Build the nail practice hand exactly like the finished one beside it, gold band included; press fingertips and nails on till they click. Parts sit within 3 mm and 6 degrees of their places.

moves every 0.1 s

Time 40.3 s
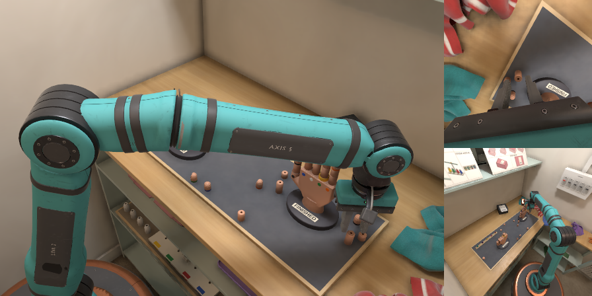C542 R571677376500600500400500508031

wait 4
R498498501
hold
hold
R499502501
R499506501
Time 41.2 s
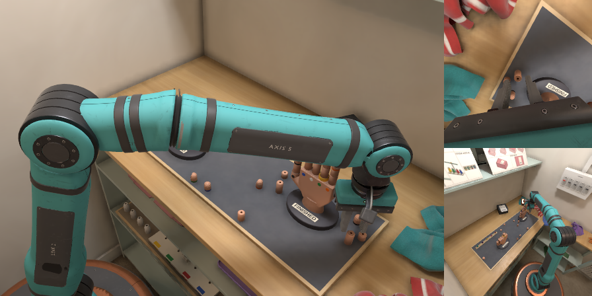C542 R571677377500600500400500507031

R499512501
R498516501
R498516501
R499512501
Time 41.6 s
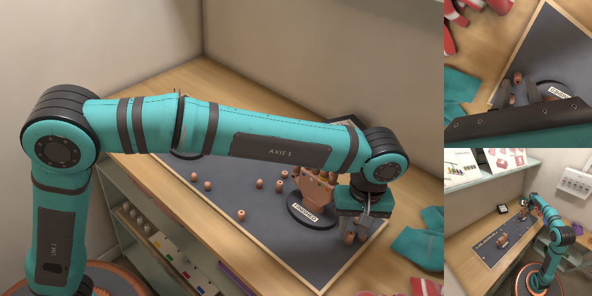C542 R571682377500600500400500508031

R499507501
hold
hold
R499499500500500500469
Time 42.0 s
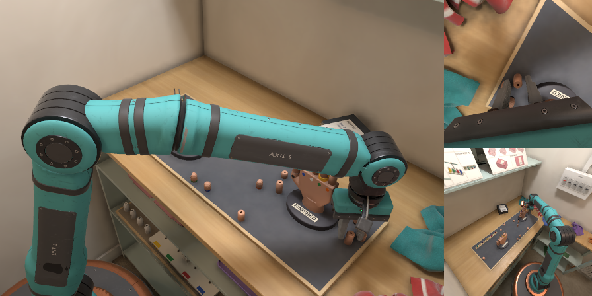C542 R571684377500600500400500507031

hold
hold
hold
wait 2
R498490500
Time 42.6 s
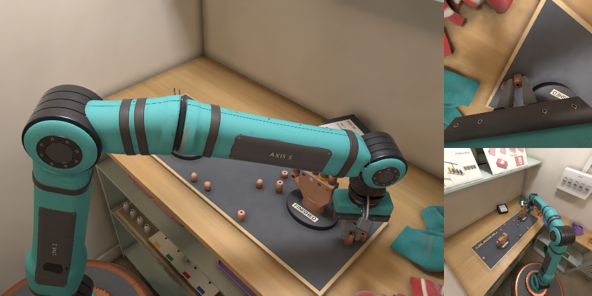C542 R571684377500600500400500507017

R498479500
R499459501
R499443501
R499430501
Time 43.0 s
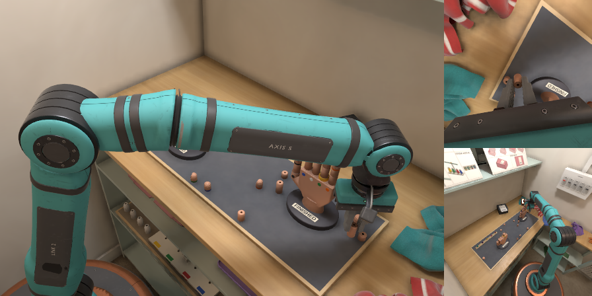C542 R571674377500600500400500507017

R497424502
R491422507500498500500
R483422514500496500500
R472424524500494500500
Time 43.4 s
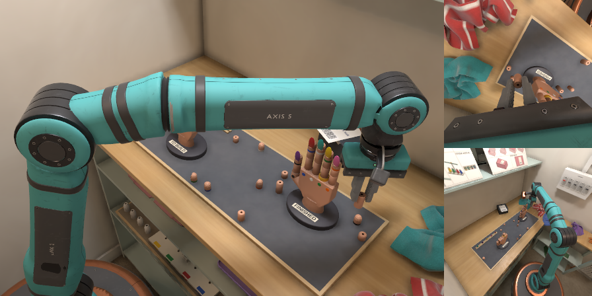C542 R569650378500600500400500506017

R461428533500492500500
R453435541500490500500
R447443547500488500500
R441457552500487500500
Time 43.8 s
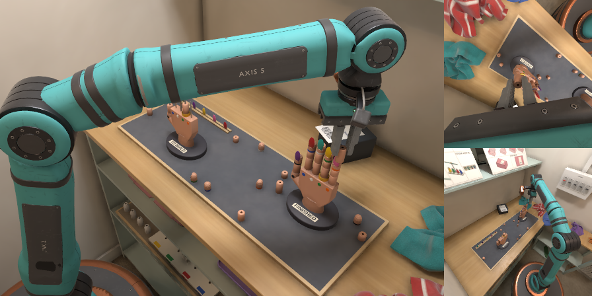C542 R556628390500600500400500496017

R437471555500486500500
R434484557501485501500
R433492558501484501500
R433497559501484501500
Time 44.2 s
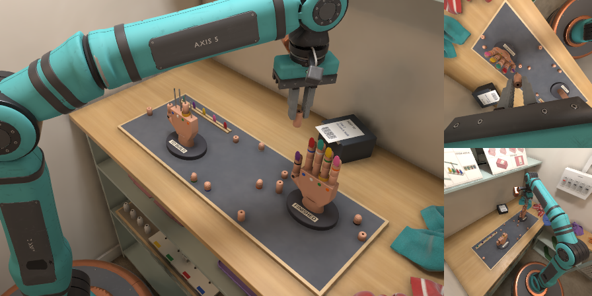C542 R535621408500600499402500479017

R432499559501485500500
R432500559501485500500
R432500559501485500500
R433501559500485501500
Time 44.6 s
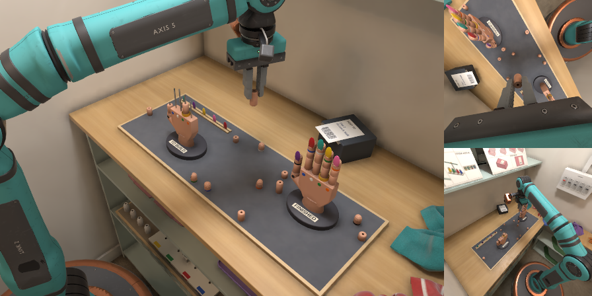C542 R514621427501600500407500463017

R433502559500485501500
R433505559501484501500
R433509558501484500500
R433514558501484500500
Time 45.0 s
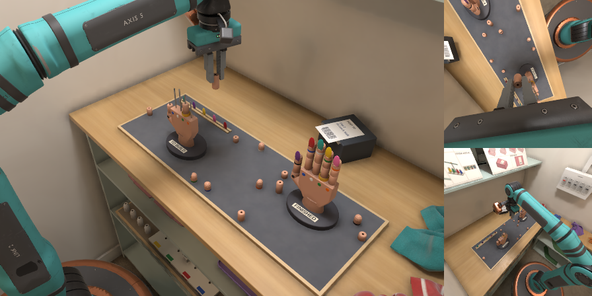C542 R493622446500600499415500447017

R434518557501485501500
R440519553501486501500
R448517545501489501500
R462512533501492501500
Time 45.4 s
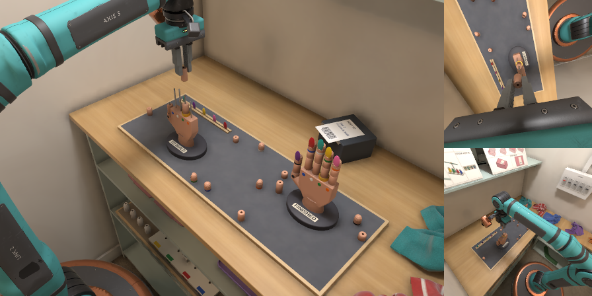C542 R473628463501600499424500435017

R475509521501495501500
R487505511
R494502504
hold
